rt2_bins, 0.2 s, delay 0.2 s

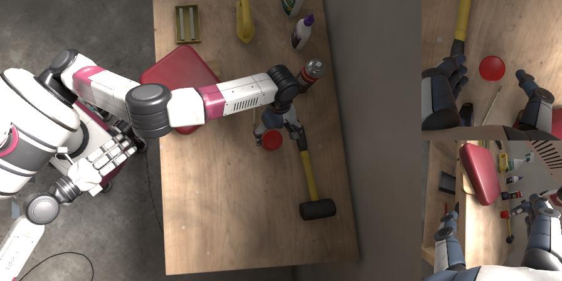R 395 162 176, 6 91 -41, 31 37 88, 126, tips 0 -75 145, 23 74 147, 0 74 147, -23 74 147. L 704 500 91, 35 -21 -91, -50 -87 0, 92, tips 0 55 145, 23 -53 147, 0 -54 147, -23 -54 146. Camera 654 243 1009, -10 12 -99, 76 65 0

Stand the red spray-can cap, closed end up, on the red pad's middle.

0 128 128 128 128 128 128 0 128 128 128 128 128 128 128 128 128 128 128 128 128 129 116 128 128 128 89 128 128 128 128 130 128 128 130 128 128 130 128
